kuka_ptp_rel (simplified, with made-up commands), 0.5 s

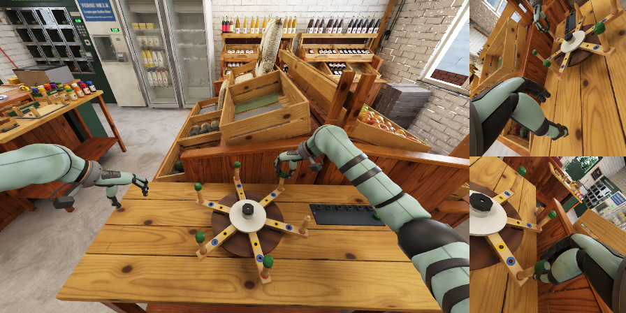R joints 57 40 -27 78 98 -90 3, 596 -169 979, 0 0 -100, 57 82 0, 20, tips 13 22 106, 19 55 106, 4 55 106. L joints 75 96 -78 114 125 -46 -14, 452 304 1012, 0 0 -100, -63 77 0, 58, tips 13 -3 105, 18 -75 105, 3 -75 105. Torso joints 271. Base. Head 1 32. Camera 135 2 1412, 79 1 -61, 1 -100 0

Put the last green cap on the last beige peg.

R: PTP_REL {A1 1.20, A2 2.19, A3 -0.01, A4 2.30, A5 0.97, A6 -1.40, A7 4.82}
R: GRIP(34.9)
R: SET_thumb({thumb_x -1.2, thumb_y -6.4, thumb_z -1.1})
R: SET_index({index_x -1.1, index_y 6.9, index_z -1.0})
R: SET_middle({middle_x -0.1, middle_y 7.1, middle_z -1.1})
L: PTP_REL {A1 0.01, A2 0.03, A3 0.00, A4 0.07, A5 -0.05, A6 0.01, A7 0.05}
L: GRIP(59.0)
